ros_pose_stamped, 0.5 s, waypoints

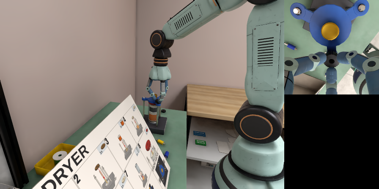R 309 -143 179, 0 0 -100, -100 2 0, 21, tips 0 -18 146, 15 9 147, -16 9 147. Base. Camera 203 543 448, 24 -91 -35, -96 -27 3
pose: {position: {x: 0.3093, y: -0.1432, z: 0.1787}, orientation: {x: 0.699, y: -0.715, z: -0.003, w: 0.000}}
gripper: {position: 0.0205}
thumb: {thumb_x: 0.0000, thumb_y: -0.0182, thumb_z: 0.1462}
index: {index_x: 0.0155, index_y: 0.0091, index_z: 0.1467}
middle: {middle_x: -0.0162, middle_y: 0.0092, middle_z: 0.1467}
base: {forward: 0.0000, left: 0.0000, turn_left: 0.000}

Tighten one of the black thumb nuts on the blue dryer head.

pose: {position: {x: 0.3090, y: -0.1430, z: 0.1767}, orientation: {x: 0.617, y: -0.787, z: -0.002, w: 0.001}}
gripper: {position: 0.0239}
thumb: {thumb_x: 0.0000, thumb_y: -0.0198, thumb_z: 0.1469}
index: {index_x: 0.0174, index_y: 0.0113, index_z: 0.1467}
middle: {middle_x: -0.0192, middle_y: 0.0102, middle_z: 0.1469}
base: {forward: -0.0001, left: -0.0002, turn_left: 0.000}
